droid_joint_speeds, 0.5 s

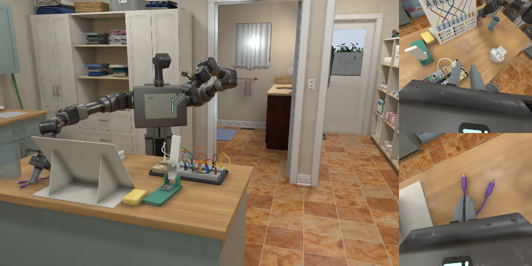R joints 78 55 -77 50 -55 -25 115, 669 -685 16, 45 -39 -81, -65 -76 0, 3. L joints 116 25 -85 79 -59 33 88, 607 36 365, 15 -72 -67, -98 -20 0, 22. Torso joints 721. Base. Camera 2258 -195 631, -95 20 -25, 21 98 0

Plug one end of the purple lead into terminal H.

[0.08, 0.02, 0.03, 0.04, -0.11, -0.04, 0.01, 0.96, 0.00, 0.01, 0.01, 0.02, 0.00, 0.00, 0.00, 0.80, 0.000, 0.000, 0.000, 0.000]
